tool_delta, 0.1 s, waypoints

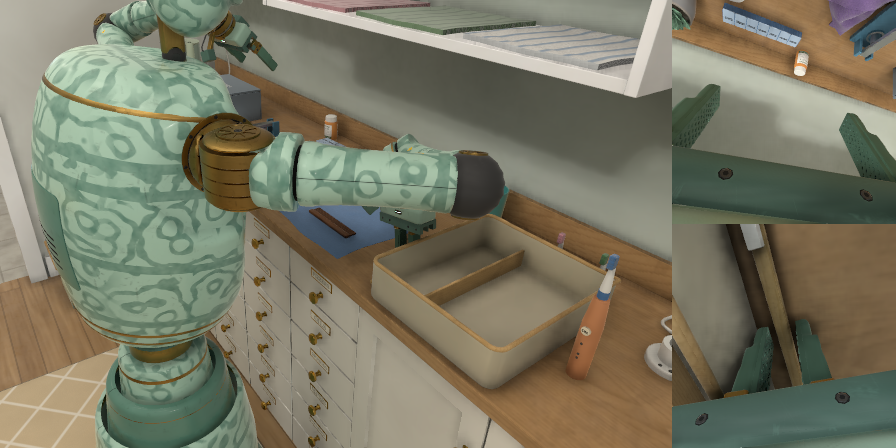R 164 577 889, 10 99 -13, -61 16 77, 23. L -190 289 1321, 49 70 53, -74 0 67, 110. Base. Camera 600, 2 49 87, 100 -3 0

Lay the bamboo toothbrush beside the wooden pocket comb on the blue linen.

R500500502 L500500500500500500500 B500500500
